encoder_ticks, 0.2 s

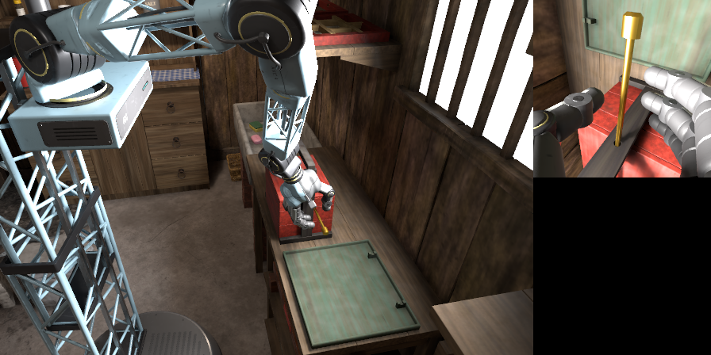R joints 32 74 33 123 19 -34 125, 638 67 204, 43 20 -88, -87 -15 -46, 42, tips 0 -33 176, 30 32 178, 0 33 178, -30 46 178. Torso joints 890. Base. Camera 449 -827 937, 4 83 -56, 100 -5 -1
2407,2884,2429,3443,2259,1657,3465,42,0,-33,176,30,32,178,0,33,178,-30,46,178,890,0,0,2048

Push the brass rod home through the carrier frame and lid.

2521,2927,2443,3437,2055,1709,3509,42,0,-33,176,30,32,178,0,32,178,-30,47,178,890,0,0,2048
